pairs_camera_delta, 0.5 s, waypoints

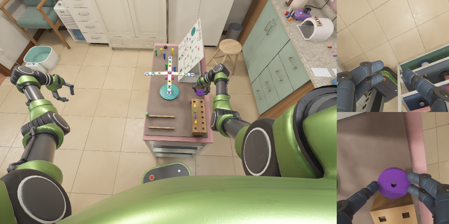R 230 -147 1017, -2 43 90, 98 18 -6, 45, tips 0 -31 145, 12 31 147, -12 31 147. L -608 -98 854, 2 50 87, 56 -72 40, 31, tips 0 25 145, 12 -24 147, -12 -24 147. Base. Camera 934, 0 -44 -90

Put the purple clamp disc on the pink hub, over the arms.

R: position x=+14 y=-81 z=-110 rotation rx=+0.2 ry=-2.0 rz=+0.2 grip=-15 thumb thumb_x=+0 thumb_y=+16 thumb_z=-4 index index_x=+0 index_y=-14 index_z=-3 middle middle_x=+0 middle_y=-14 middle_z=-3 | L: position x=+0 y=+0 z=+0 thumb thumb_x=+0 thumb_y=-1 thumb_z=+0 index index_x=+0 index_y=+1 index_z=+0 middle middle_x=+0 middle_y=+1 middle_z=+0 | base forward=+0 left=+0 turn_left=+0.0
